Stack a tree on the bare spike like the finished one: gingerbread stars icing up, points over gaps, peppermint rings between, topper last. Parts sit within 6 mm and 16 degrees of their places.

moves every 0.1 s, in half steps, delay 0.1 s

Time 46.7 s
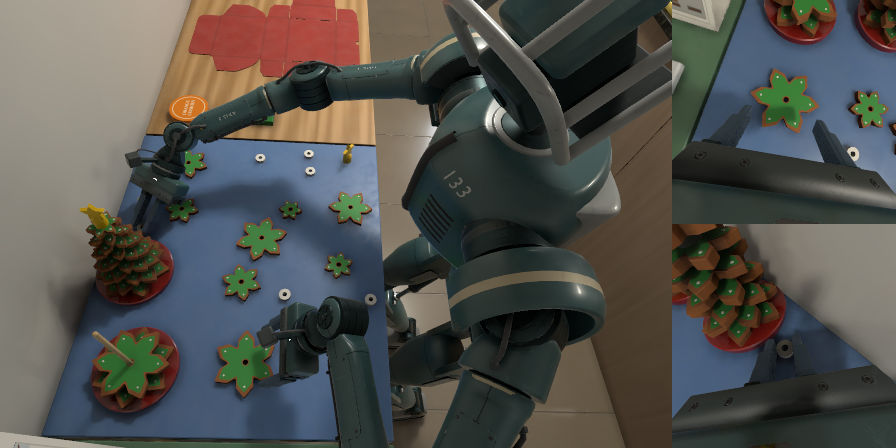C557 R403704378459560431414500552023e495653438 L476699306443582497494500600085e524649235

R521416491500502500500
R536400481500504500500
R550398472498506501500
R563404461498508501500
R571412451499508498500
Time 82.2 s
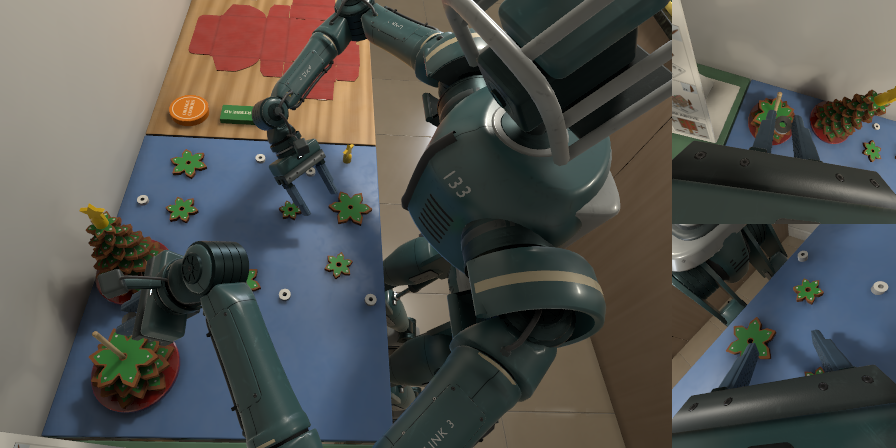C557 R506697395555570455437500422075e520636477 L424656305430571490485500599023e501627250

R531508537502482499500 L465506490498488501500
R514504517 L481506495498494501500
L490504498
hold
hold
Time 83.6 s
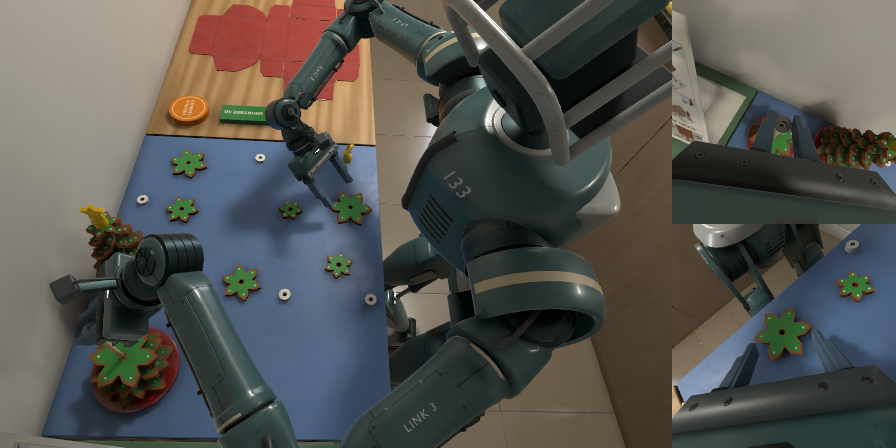C557 R514701401560570462446500416075e523637479 L416658302431571483476500597023e499628253

R514540499e496508495 L500528500
R504526499 L500538500
R500514500 L501560502
R500508500501500502474 L500582500e503530500
L500596500e501534504
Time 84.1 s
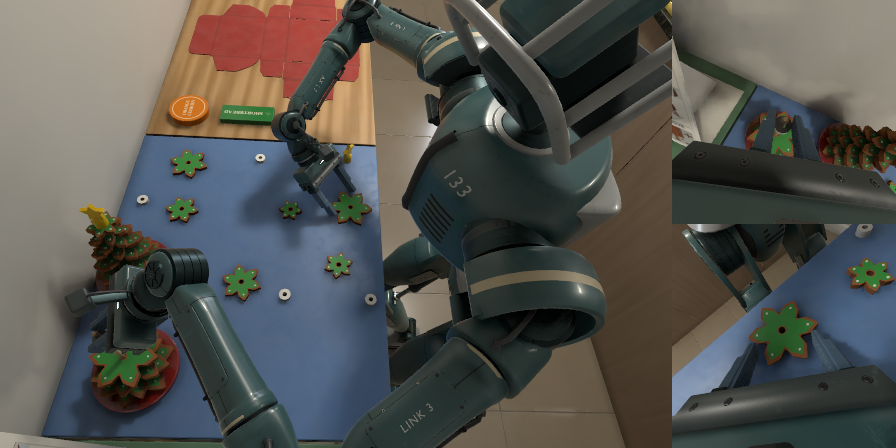C557 R515708401559571462445500416070e522639478 L416671302431571483476500597023e499633253

R500502500 L501594502
L503574500
L503546500
L501526502
L501516502502500499500
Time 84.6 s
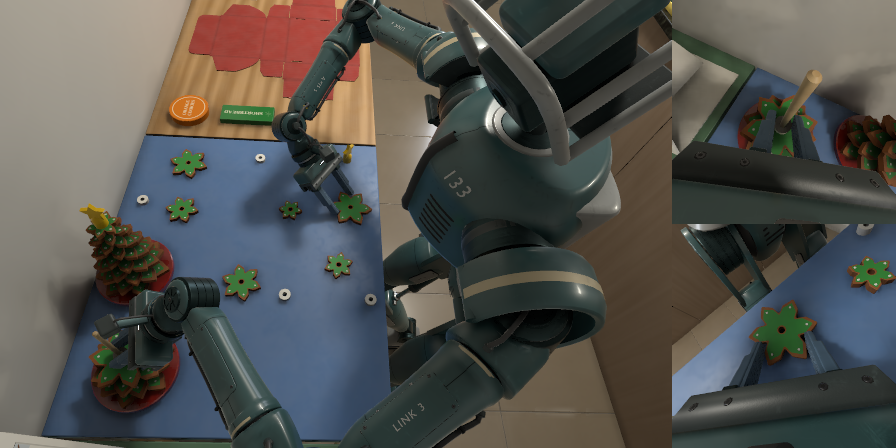C557 R515708400559571462446500416057e522639478 L416687302431570482476500597023e500640254

hold
R500502500500500500490 L501502502
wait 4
R497486497 L501502502500500500513
R490466490
R471444475498506501500
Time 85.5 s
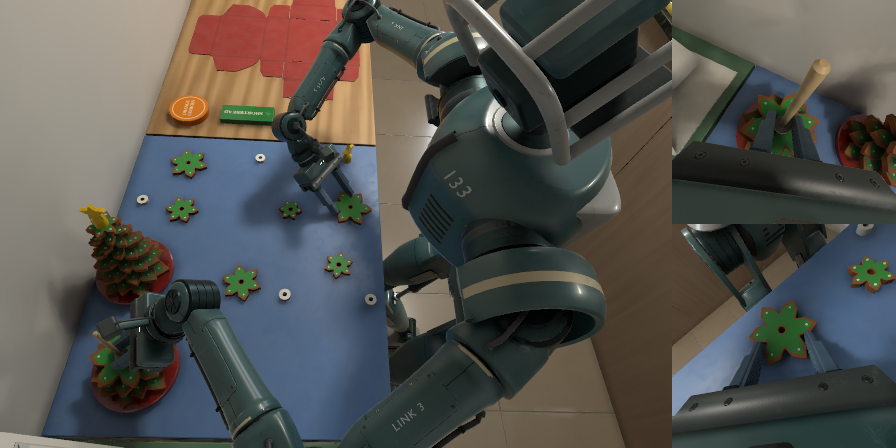C557 R515707400559571462445500416056e522639478 L416689302431571483476500597027e500641254

R452430457497514500500
R433426441499524498500
R420428428499532498500 L500498500
R414432421500538500500e455476467 L511488501
R411436420498542501500e456472466 L527474504
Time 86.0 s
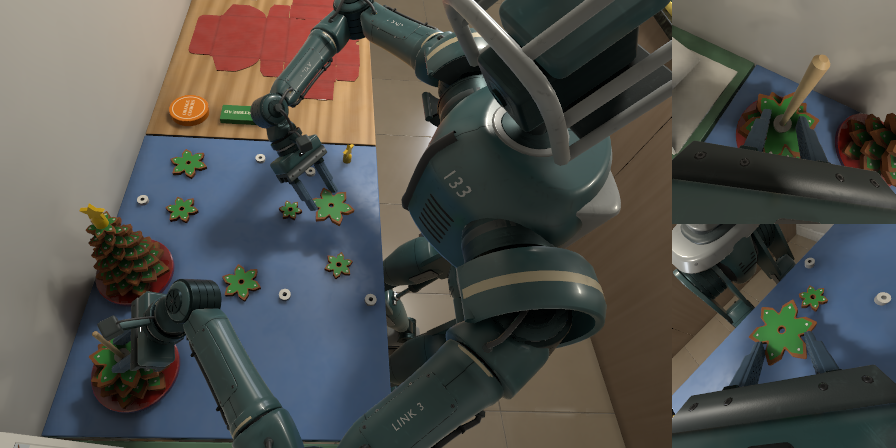C557 R501690388553571453433500426056e515635474 L416689302431571483476500597036e500641254

R410440419498544501500 L554458502500500497500e515478474
R408444417498548501500 L577452496501500494503e523470465
R407446416498550501500 L597460482502500490500
R404450416498550501500 L611484465503500487500
R403452414498552501500 L610510445504500486500
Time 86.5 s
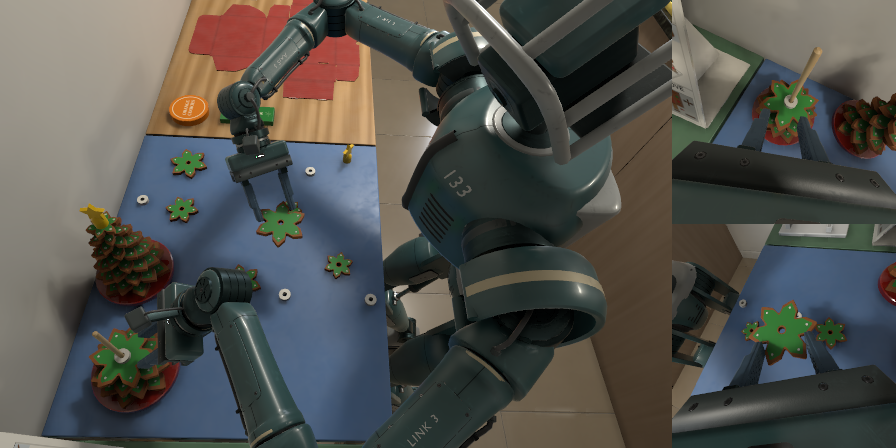C557 R478675367530571436409501458056e504627463 L432679302434573484476500597039e505636246

R405456413498552501500 L604534435503500485500
R405460413500552503500 L589550432503500485500
R405462413500550503500 L571554439503500487500
R405464413498548501500 L550546451
R406468412498546501500 L531530469501500494500
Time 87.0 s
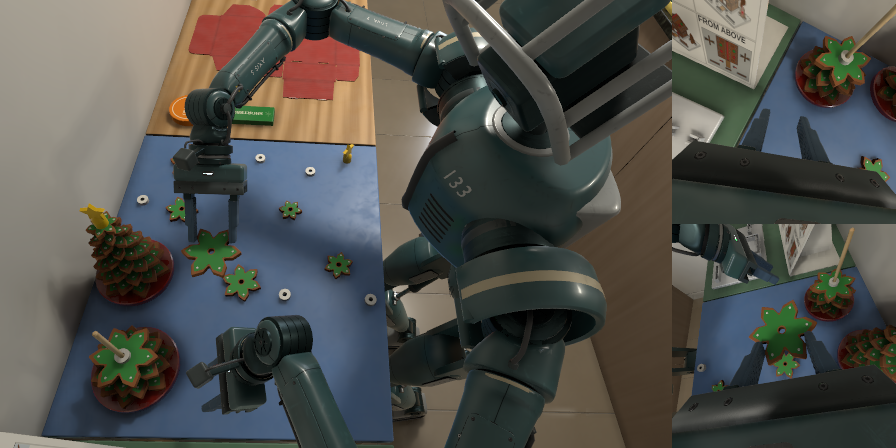C557 R453663343498571429400501503056e493618446 L457688287443581486476500597039e526635230

R408472410500544503500 L516516484
R409478409500540503500
R417486413500534503500
R429494421500528503500
R451502444501520502500
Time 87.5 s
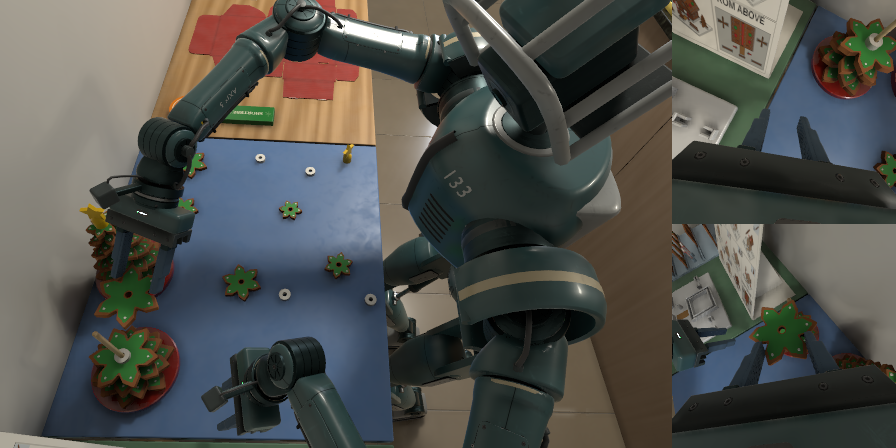C557 R428656317472571435409501541056e487611411 L462692282445582486476500597039e531635228

R472506466501512502500
R484506484500506503500
R490504490500504503500
R496504495500502500500
R499502498
